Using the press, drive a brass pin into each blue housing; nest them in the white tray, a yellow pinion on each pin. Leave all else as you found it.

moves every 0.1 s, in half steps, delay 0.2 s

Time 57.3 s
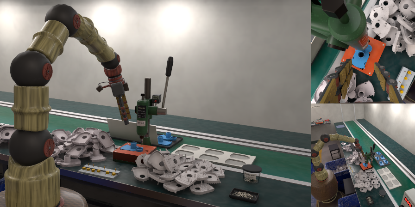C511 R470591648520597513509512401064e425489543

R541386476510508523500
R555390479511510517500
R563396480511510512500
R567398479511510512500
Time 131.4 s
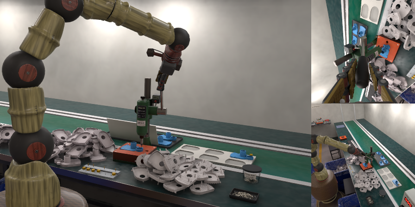C511 R508552616483564575483573434031e432480515

R491532473517500495500
R493534474517500495500
R492536477519498496500
R492540477519498496500
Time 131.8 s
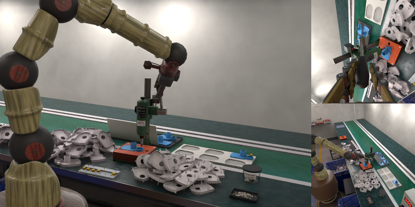C511 R507558611486555582486581444031e430481513

R492542477517498495500
R494544479516500496500
R494544481516500496500e528514504
R494548484516500496500e534516507
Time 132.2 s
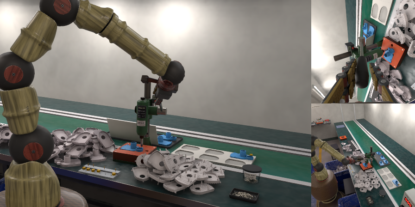C511 R506566607487543589490589456032e432484512

R494550484516498496500e539518510
R495552486516498496500
R495550488514500498500
R495546491510500499507
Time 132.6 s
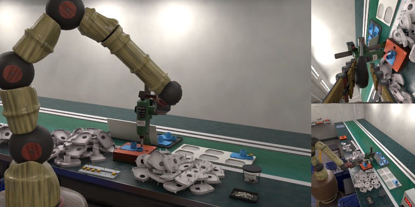C511 R506573604488530595493595469033e438487513

R496538496506500500500
hold
R496530496499498501490
R496528496497498503493
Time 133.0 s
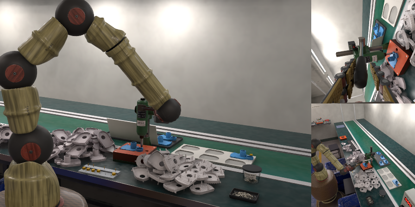C511 R505577603489522597496597478037e442490514

hold
R496528496497500503500
hold
R496532496
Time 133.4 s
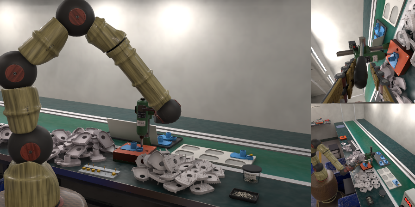C511 R506577603489522597496597478034e442490514

hold
hold
hold
hold
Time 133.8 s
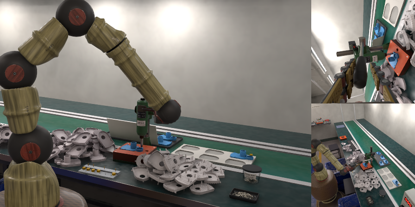C511 R505577603489522597496597478037e442490514

R497508500493500504463
R498484507486500505500
R501448518473498509500
R504416531459498511540
R508398544449500512540
